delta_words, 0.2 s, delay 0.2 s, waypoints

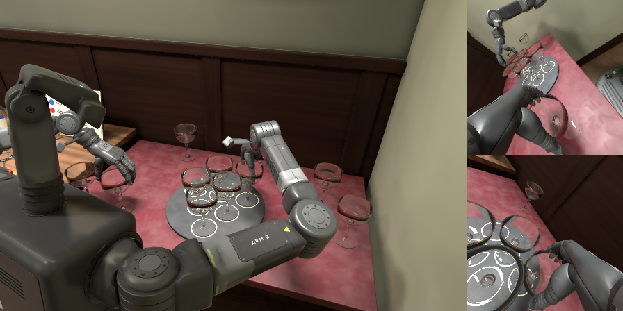R 55 598 838, 0 100 0, -20 0 98, 95, tips 15 -10 123, 21 101 125, 4 99 125, -13 94 121, -27 93 108. L -387 609 797, 0 100 1, -99 0 15, 96, tips 15 11 123, 21 -102 125, 4 -101 126, -13 -96 121, -28 -97 106. Base. Camera 742, 0 54 84, 100 -1 0

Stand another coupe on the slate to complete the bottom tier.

R up 8 tipaway 0 open 1t500489496i500514495m500514497r500519496l499516492 L down 2 tipaway 0 close 15t501494501i500505501m500499499r500500500l500499500 B500500500
